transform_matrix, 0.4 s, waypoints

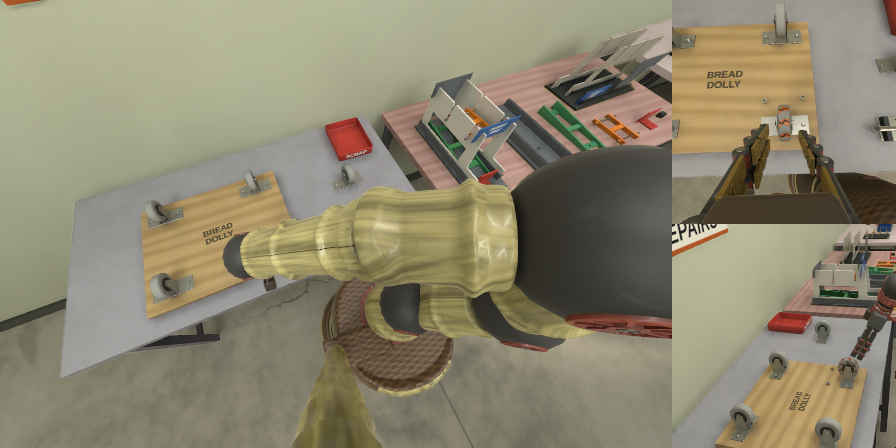R 303 303 162, 41 5 -91, 11 -99 0, 46. Camera 30 175 800, 41 -13 -90, -29 -96 0
matrix: 0.906 0.110 0.409 0.303 0.098 -0.994 0.049 0.303 0.412 -0.005 -0.911 0.162; gripper: 0.046

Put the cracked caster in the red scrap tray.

matrix: 0.906 0.110 0.408 0.325 0.099 -0.994 0.049 0.305 0.411 -0.004 -0.912 0.116
